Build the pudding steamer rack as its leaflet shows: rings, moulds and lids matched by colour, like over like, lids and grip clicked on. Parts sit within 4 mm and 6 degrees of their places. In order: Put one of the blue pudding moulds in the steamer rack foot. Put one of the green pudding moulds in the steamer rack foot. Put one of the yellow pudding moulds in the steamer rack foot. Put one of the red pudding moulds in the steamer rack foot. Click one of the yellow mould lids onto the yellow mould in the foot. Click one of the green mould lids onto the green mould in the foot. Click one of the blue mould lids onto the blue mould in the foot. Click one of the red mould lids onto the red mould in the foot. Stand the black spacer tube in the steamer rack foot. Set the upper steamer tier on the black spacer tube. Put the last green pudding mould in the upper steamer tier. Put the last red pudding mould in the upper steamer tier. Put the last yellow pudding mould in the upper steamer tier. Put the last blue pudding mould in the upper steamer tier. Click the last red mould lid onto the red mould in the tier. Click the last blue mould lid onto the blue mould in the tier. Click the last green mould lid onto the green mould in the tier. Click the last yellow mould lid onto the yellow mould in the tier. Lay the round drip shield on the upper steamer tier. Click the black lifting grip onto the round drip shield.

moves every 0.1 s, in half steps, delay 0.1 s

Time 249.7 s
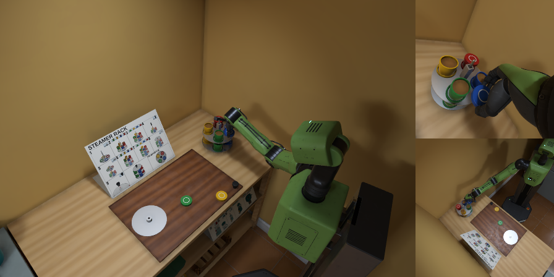C543 R539774564500600499520501598052t515513624i524580625m506581625r490542556e588748491

R503496579503490500500m500491499r500501500
R501500556502490499500
R500500534503492500500
R499500516503496500500
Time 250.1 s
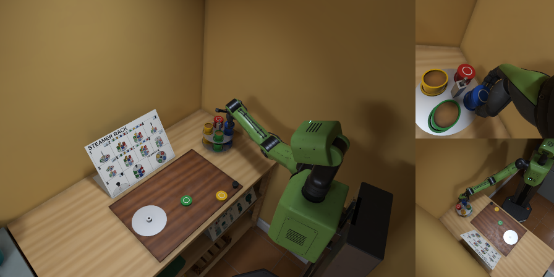C543 R540773579500600499516501599052t515513624i524580625m506581626r490543556e582738497

hold
R500500500
R500500500
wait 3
R499512498500498500500t503530494i498485498m499485497r500499501
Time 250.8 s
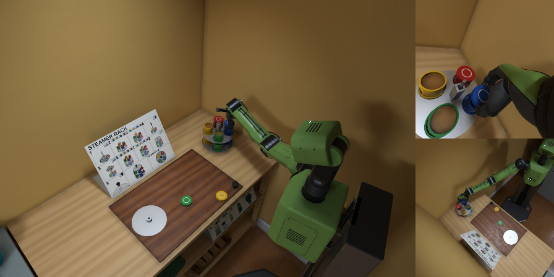C543 R540773580500600500514500599052t515513624i524580625m506581626r490543556e581737497

R497526500t504544485i497477495m499478493
R497532500500498500500t505546484i497476495m499477493
R499526498t504547483i498474494m500476492r500501500
R499514498
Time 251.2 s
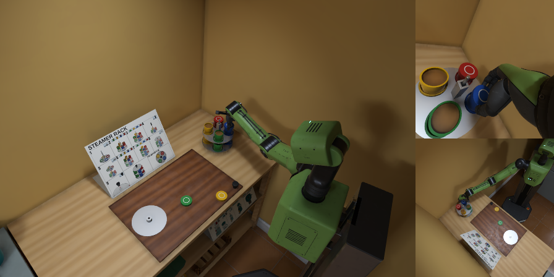C543 R539778580500600500513500599050t516515624i524580625m505580625r490542556e581738496

Rm501476493
R500502500
hold
R500504500
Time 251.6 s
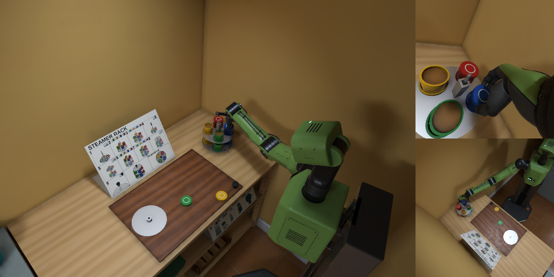C543 R539779580500600500513500599050t515515624i525580625m506580625r490543556e581739496

R500510500500498500500
R500520500
R500526500
R499532498499498498500
